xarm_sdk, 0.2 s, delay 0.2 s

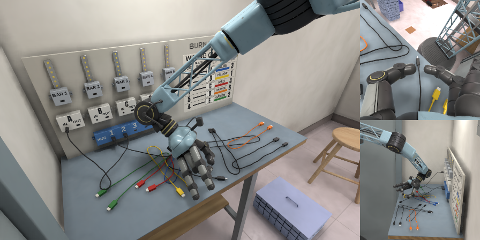R 548 182 53, -49 -61 -63, -84 53 14, 16, tips 0 -21 158, 30 125 157, 0 19 160, -30 125 157. Camera 146 392 505, 83 -22 -51, -27 -96 -3
arm.set_servo_cartesian([547.9, 182.2, 53.5, 167.4, -50.0, -112.4])
arm.set_gripper_position(90)
arm.move_thumb(0.0, -20.8, 158.1)
arm.move_index(30.3, 124.6, 157.1)
arm.move_middle(0.0, 18.7, 160.4)
arm.move_ring(-30.3, 124.6, 157.2)

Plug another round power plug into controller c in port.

arm.set_servo_cartesian([536.3, 168.2, 27.7, 167.4, -50.0, -111.1])
arm.set_gripper_position(88)
arm.move_thumb(0.0, -20.0, 158.1)
arm.move_index(30.3, 124.7, 157.3)
arm.move_middle(0.0, 18.3, 160.9)
arm.move_ring(-30.3, 124.1, 157.5)
